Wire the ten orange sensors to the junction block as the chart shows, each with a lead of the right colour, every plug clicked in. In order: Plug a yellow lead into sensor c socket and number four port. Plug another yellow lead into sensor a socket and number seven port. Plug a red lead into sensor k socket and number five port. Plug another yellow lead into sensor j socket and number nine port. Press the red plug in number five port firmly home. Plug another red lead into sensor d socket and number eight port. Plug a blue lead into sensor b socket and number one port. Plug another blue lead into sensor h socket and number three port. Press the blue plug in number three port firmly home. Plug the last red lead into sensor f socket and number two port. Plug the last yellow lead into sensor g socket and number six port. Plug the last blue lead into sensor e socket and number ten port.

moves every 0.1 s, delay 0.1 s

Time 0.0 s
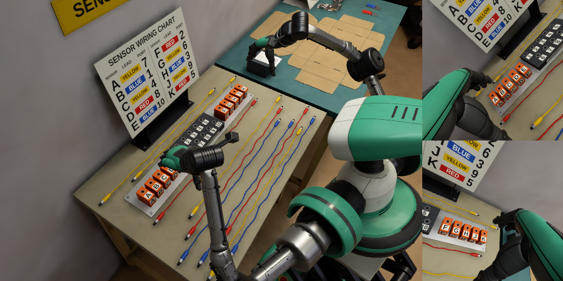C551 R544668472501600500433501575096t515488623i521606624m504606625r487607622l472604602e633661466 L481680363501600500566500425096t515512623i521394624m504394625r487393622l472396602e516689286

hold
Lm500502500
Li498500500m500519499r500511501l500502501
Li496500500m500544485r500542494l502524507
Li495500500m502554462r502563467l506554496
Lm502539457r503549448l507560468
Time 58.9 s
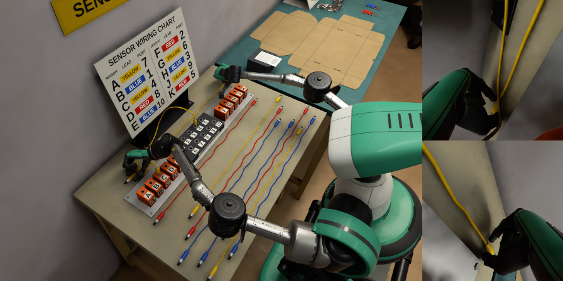C551 R518738534537578551419500558009t514529624i515564625m506544574r490540565l479539559e600692470 L427740396460573445581500441010t514471624i515436625m506456575r490460566l479461559e510691336

Rt500504500i500497500 Lt502480494i503519494
Rt501506500i501494500 Lt502487496i502512496m500500497r500500497l501500497
Rt501506500i501494500 Lt501494499i501506499m500500497r500500497l501499498
Rt501505500i501494500 Lt501496499i501504499m500500497l501499498
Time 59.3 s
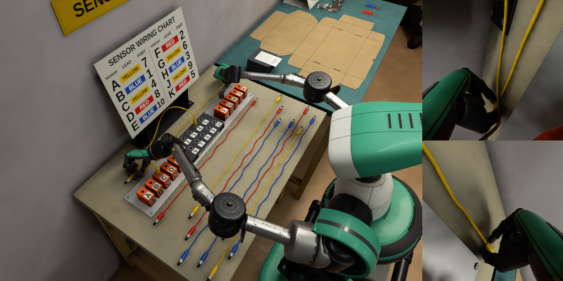C551 R518738534537578551419500558003t515534625i515561626m506544574r490540566l479539560e600691470 L427740396460573445581500441001t515465623i516442624m506456571r490460562l479461556e510691336

Rt501504498i501494498 Lt501495499i501505499m500500497r500500497l500500498
Rt501512496i502486495m500500498r500500498l500501498 L500501500t501494499m500500497l500500498
Rt502519493i504479492m500500497r500500497l501500497 Lt501493498i501507498m500500497r500499497l500500498
Rt502522492i504478491m500500497r500500497l501500497 Lt501490497i501509497m500500497l500499498
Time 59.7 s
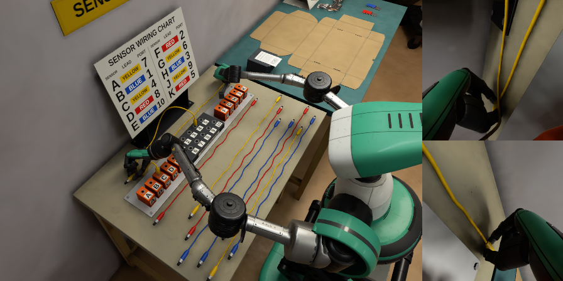C551 R518738534537578551419500558000t515536624i516559626m506544572r490540564l479539558e600691470 L427739396460573445581500441002t515466623i517442624m506456567r490460559l479460553e510691336

Ri504478491m500500497r500500497l501501497 Lt501488496i501512496m500500497
Ri503477490m500500497r500500497l501501498 Lt502486496i502514495m500500497r499499499l500499499
Rt503521492m500500497r500500497l500500498 Lt502484495i503515494m500499498l500499499
Rm500500497r500500497l500500498 Lt502482494i503517493r500499499
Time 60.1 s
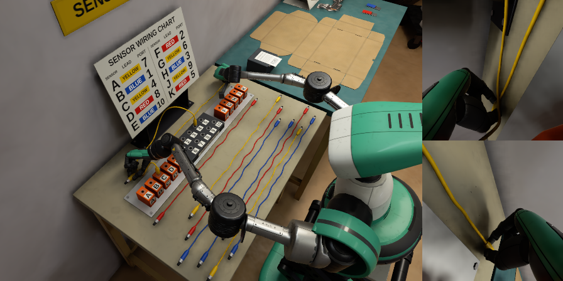C551 R518737534537578551419499558000t514537624i519558626m506544568r490540561l479540555e601691470 L427740396460573445581500441001t515465623i516442624m506455563r490459557l478459551e510691336

Lt502484495i502516494r500499499
Rt506521492m500500497r500501497l500501498 Lt503482494i503518493
Lr500499499
Li503519492
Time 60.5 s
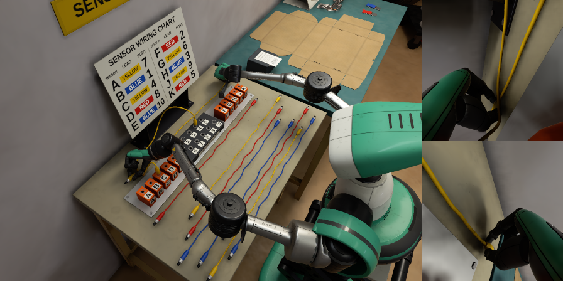C551 R518737534536578551419499559000t513537624i520558626m506544565r490541558l479540553e601691470 L427739396460573445581500441001t515464623i517442625m506455563r490458556l478458551e510691336

Rt507521491m500501498r500501499l500501499 Lt503479492i503522491
Lt503477491i504523490
L499500500
Rt507521492r499501499 Lt504477490i505524489
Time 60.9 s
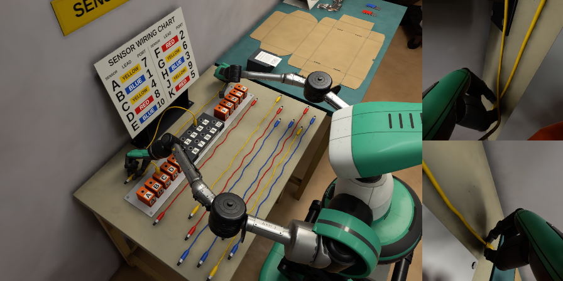C551 R518737534536578551419499559000t514537624i520558626m506545563r490542557l478542551e601691470 L427739396460573445581500441000t514464623i516442625m506455563r490457556l478458551e510691336

hold
Lt503483494i503518493
Lt502491497i502511496
Rt507522491
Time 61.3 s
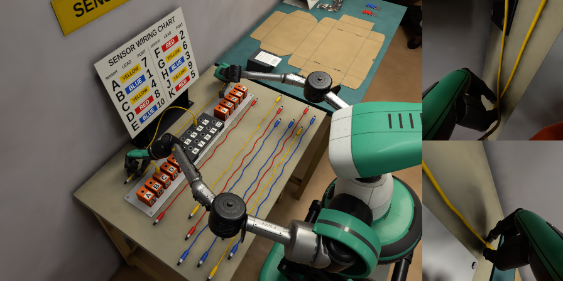C551 R518737534536578551419499559000t515536624i520558626m506545563r490542556l478542551e601691470 L427739396460573445581500441001t514464624i516441625m506455563r490457556l478458551e510691336

Lt502490497
hold
L499501500
hold
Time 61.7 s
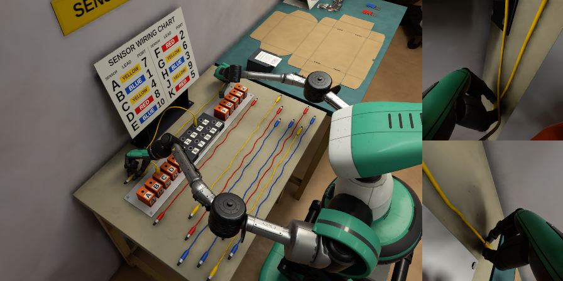C551 R518737534537578552419499559000t517536624i520558626m506545563r490542556l478542551e601691470 L427739396460573445581500441001t514465624i516442625m506455563r490457556l478458551e510691336

hold
hold
R499495498 L500491501
R499483497 L501480501
R498467497500500501500 L504465500501500500500
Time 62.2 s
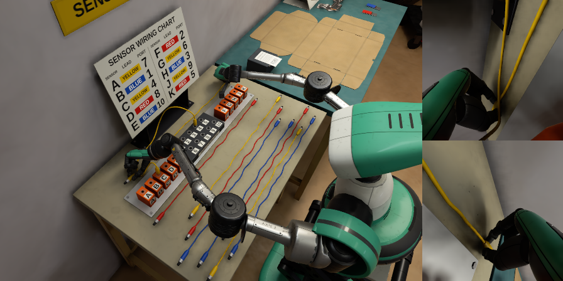C551 R518736534537578551419500558000t518536624i521558626m506545563r490542556l478542551e601690470 L427737396460573445581500441001t514465624i516442625m506455563r490457556l478458551e510690336

R498456493500501502500t505516494i498484493r500501499 L507457498502499500500
R496454483497503506500t502510497i497489496l500500499 L506453495507497499500
R492457472494505511500 L504458494512494498500e501481487
R490465465492507514500t499511497i500490497 L502465491516492498500
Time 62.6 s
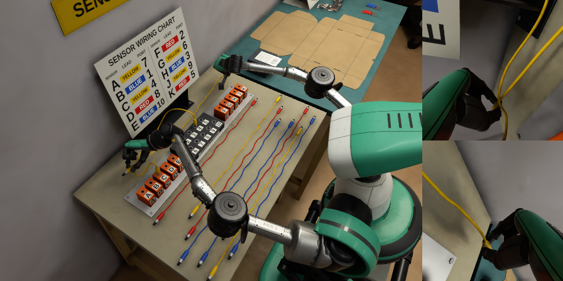C551 R516720529533581548420497560001t520535624i517558626m506545563r490543556l478542551e602683469 L429721395462577449582503443001t514465624i516442625m506455563r490457556l478458551e510683332

R490470462492508515500t499513496i501488496 L503471491517492498500
R490474461491508516500t500515495i502486495 L504474488518492497500
R490474460491508516500t500517494i502483494 L505475488518492497500
R490474460491508516500t500519493i503481493 L505475487518492498500
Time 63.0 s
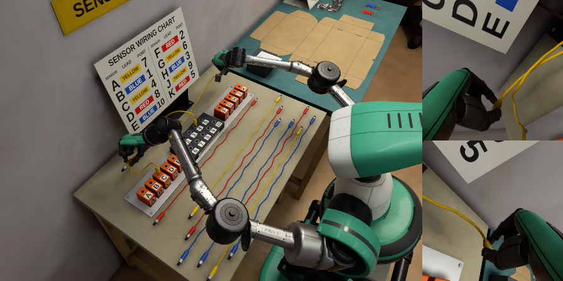C551 R511708513518592535429488569001t518536625i516558626m506545563r490543555l478542550e604678470 L430709392469589465588513455001t514465624i516442625m506455563r490457556l478458551e509679323

R489475460491508516500t501521492i504480492 L505476487517492498500
R490478461491508516500t500519493i503482493 L505477487517491497500
R490480461491508516500t499512496i501488496 L506479488518491497500
R491483463491507515500t499510497i500489496 L506483488518492498500e501497476
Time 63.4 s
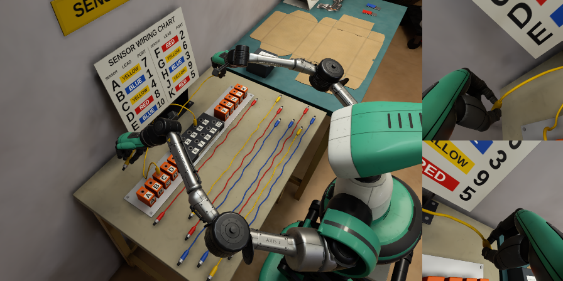C551 R507700499502597524439482578000t518536624i517558626m506545563r490543555l478542550e604676469 L432701388474595482593519468001t514465624i516442625m506455563r490457556l478458551e509678316

R490487463491507515500t500510497 L506486488518492498500
R491491463491508516500i502489496 L505491488517492497500
R490494463491508516500 L505493489517492497500
R491498464491508516500 L505498488517492497500
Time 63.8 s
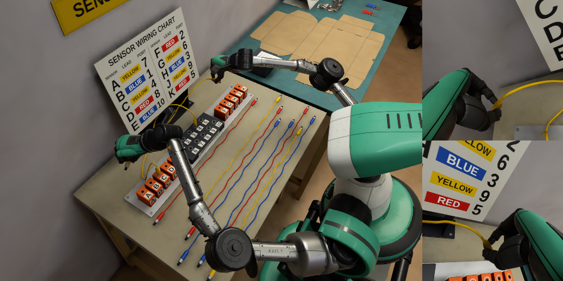C551 R502694481480597512455480587001t517536625i516558626m506545563r490543555l478542550e604676469 L435695384478597506597522487001t514465624i516442625m506455563r490457556l478458551e510679305

R491501465491507516500 L505499489518492498500
R492502465491507516500 L505501488518492498500
R491502465491508516500 L506501488518492497500
R491502464491508516500 L506502489518492497500
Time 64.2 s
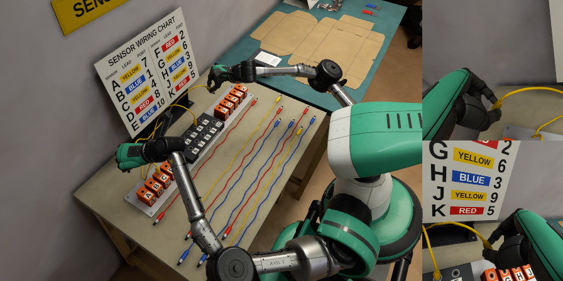C551 R497694466459591503469482593001t517536625i516558626m506545563r490543555l478542550e602678469 L437695380479594528598521504001t514465624i516442625m506455563r490457556l478458551e511683295

R491501464491508516500 L505501489517492497500
R492502464491507516500 L505502489517492498500
R491502464491507516500 L506501489518492498500
R491503465491508516500 L506503489518492497500
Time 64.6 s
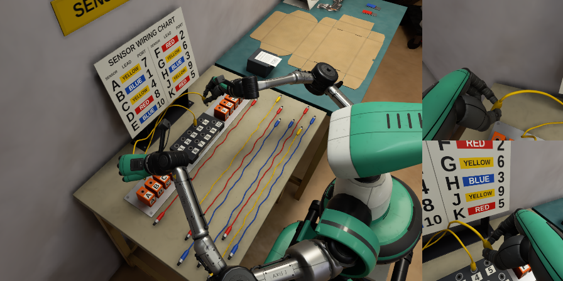C551 R493694453442582499481488597001t517536625i516558626m506545563r490543555l478542550e600680467 L439695377478586545597516518001t514465624i516442625m506455563r490457556l478458551e513686288

R491505464491508516500t499511497 L506502489518492497500e510506478
R491514466492507515500 L506506489517492498500e510505480
R492526471493506513500 L506510490516493498500
R495536482495504509500 L504524493512495498500
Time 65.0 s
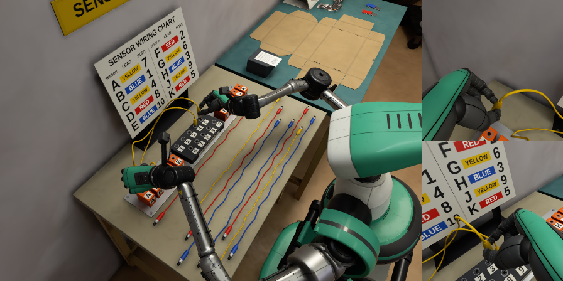C551 R489696439425567497494497600001t516535625i516558626m506545563r490543555l478542550e594683463 L441696373474573563595507532001t514465624i516442625m506455563r490457556l478458551e517689279

R498541492 L502535496507497499500
R500538499 L501537499503499499500
R501532500 L501531501
R501524500 L500524500
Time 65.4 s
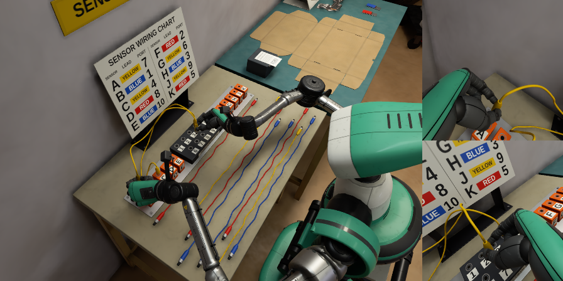C551 R487713434420560498497501600001t515535625i516558626m506545563r490543555l478542550e591693463 L442709372472566570593500537001t514465624i516442625m506455563r490457556l478458551e520694273

R500518500 L500518500
R500510500 L500509500
hold
hold
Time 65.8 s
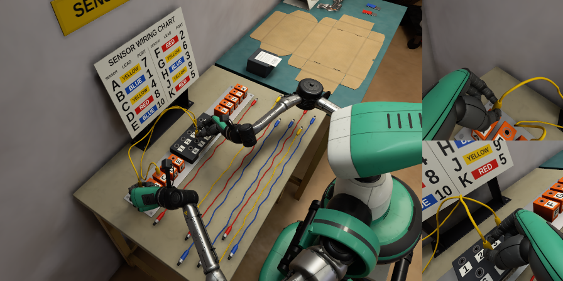C551 R487720434420560497497500600001t515535625i516558626m506545563r490543555l478542550e591695463 L442715372472566570593500537001t514465624i516442625m506455563r490457556l478458551e521695273

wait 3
L501499500
L501498499
hold
hold
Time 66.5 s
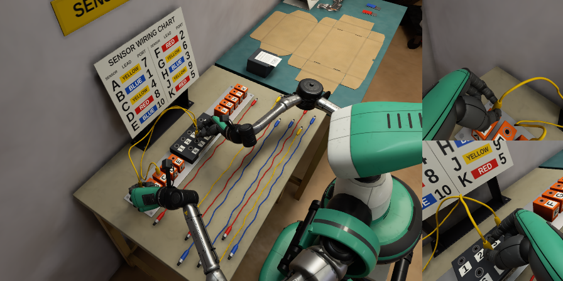C551 R487719434420560498497500600001t515535625i516558626m506545563r490543555l478542550e591695463 L442715372472566570593500537001t514465624i516442625m506455563r490457556l478458551e521695273

hold
R499501500501500499500 L500502500501500498500
R499503500 L500504500502500496500
R499504500501501499500 L499505500502500496500
R500503500 L500504500
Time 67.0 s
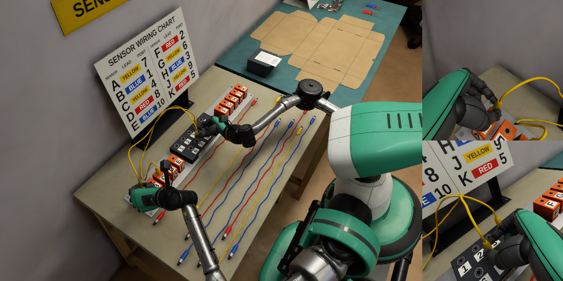C551 R487721434421561499498499600001t515535625i516558626m506545563r490543555l478542550e591695462 L442716372474565571593496537001t514465624i516442625m506455563r490457556l478458551e521695273

R500502500 L500504500
R500503500 L501503500
R500503500 L500503500
R501503499 L500503500
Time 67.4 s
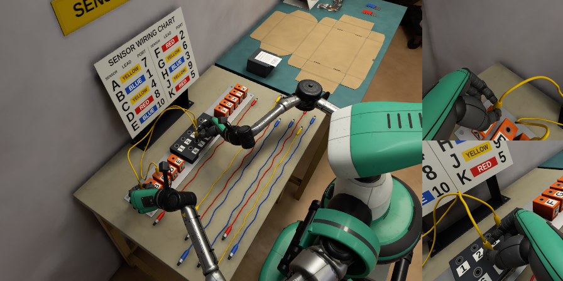C551 R487722435421561499498499600001t515535625i516558626m506545563r490543555l478542550e591695462 L442718372475565571593495537001t514465624i516442625m506455563r490457556l478458551e521696273

R500503499 L500503500
R500503500t500511496 L501503501
R499504500 L500503501
R499504500t500513495i502488496 L500504501
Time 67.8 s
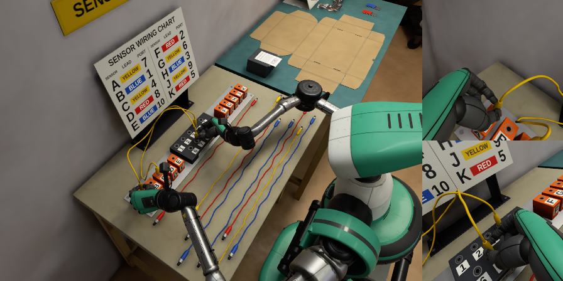C551 R487722434421561499498499600001t516535625i516558626m506545563r490543555l478542550e590696462 L442719372475565571593496537001t514465624i516442625m506455563r490457556l478458551e521696273

R499505500t500515495i502486495 L499504501t502486496i502513496
R499506500t500517494i502483494 L499505501t502484494i502516494
R499506500t501519493i503481493 L499505501t502481493i503518493
R498507500t501521492i504479492 L499506501t503479492i504521491
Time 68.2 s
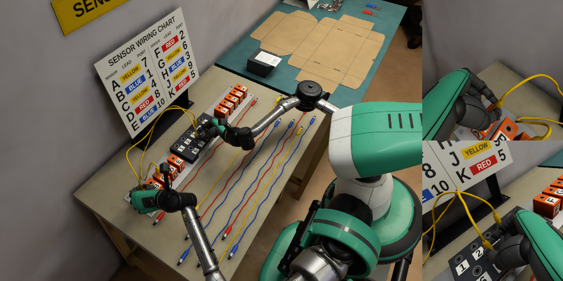C551 R487723434421561499498499600000t516536624i516558626m506545563r490543555l478542550e590696462 L442719372474565572593496537000t515464624i516442625m506455563r490457556l478458551e520696273

Rt501522491i504479491 Lt503477491i505523490
Lt502476490i504524489
Rt499522491 L500504501
hold
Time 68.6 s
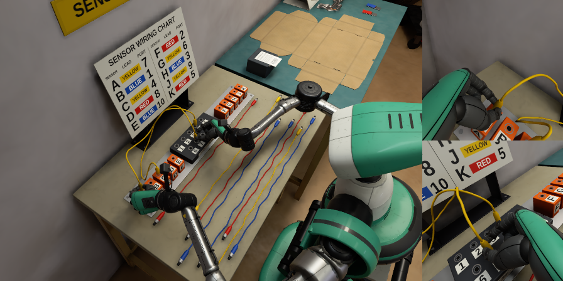C551 R487724434421561499498499600000t518536624i523557626m506545563r490543555l478542550e590697462 L442720372474565572593496537000t515464624i516442625m506455563r490457556l478458551e520696273

hold
L499504501
Rt500526489i498475488 Lt503474488i504526487
R500503501t501530486i499471485 Lt503473487i505528486
R501504502i501470484 L499505500
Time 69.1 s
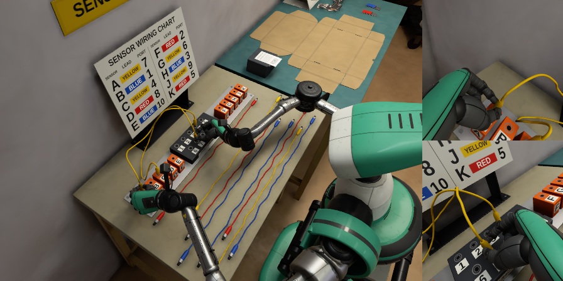C551 R487724434421561499498499600000t517536624i519558626m506545563r490543555l478542550e590696462 L442720372474565572593496537000t515463624i517442625m506455563r490457556l478458551e520696273

R501506501t503530486 L500506500
R500507501i505471485 L500507500
R500508500 L499508500499500499500
R499509500 L499509501
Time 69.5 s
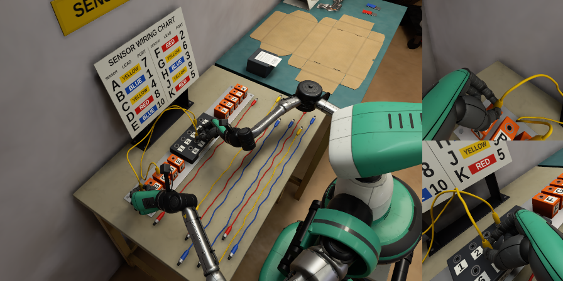C551 R487724435420561499498499600000t517537624i516558626m506545563r490543555l478542550e591697463 L442720372474565572593496537000t515463623i516442625m506455563r490457556l478458551e521696273

R499510500 L499510501
R498510500 L499510501
R498511500500499498500 L499511501
R497512499 L499512502
